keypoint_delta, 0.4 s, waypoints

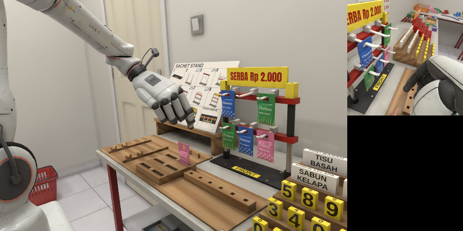R 12 200 779, 34 91 26, 59 1 -80, 38, tips 21 25 177, 21 108 178, 9 62 105, -14 57 93, -30 55 85. Base. Camera 376, -1 22 97, 100 7 0

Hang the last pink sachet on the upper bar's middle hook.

R483560504497502495492503502t500500500i500500500m500500500r500500499l500500500
